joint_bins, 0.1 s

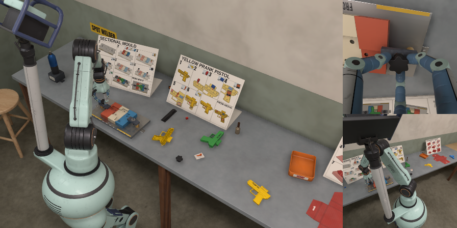R joints -35 29 106 -9 39 -25, 373 278 76, -1 -1 -100, 40 92 -1, 29, tips 0 -25 146, 18 12 146, -18 12 146. Torso joints 254. Base. Camera -675 -956 1444, 59 42 -68, 58 -82 0

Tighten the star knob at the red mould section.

128 128 128 127 127 175 26 128 128 128 128 128 128 128 128 128 128 128 128 128
